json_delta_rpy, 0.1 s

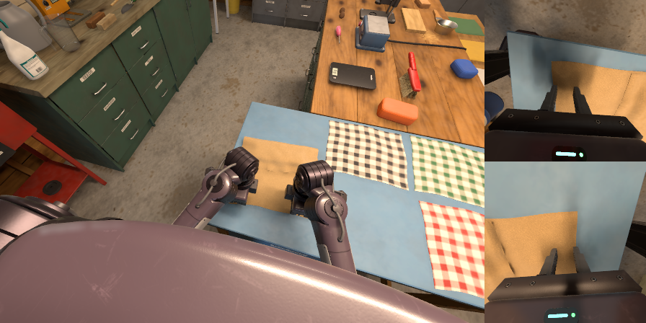R 361 -88 901, 0 0 -100, -100 -6 0, 31. L 350 84 900, 0 0 -100, 100 6 0, 31. Base. Camera 118 18 1518, 50 14 -86, 27 -96 0

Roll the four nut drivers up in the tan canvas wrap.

{"right": {"position": {"x": -0.2, "y": 0.5, "z": -1.1}}, "left": {"position": {"x": 0.3, "y": -0.1, "z": -0.5}}}
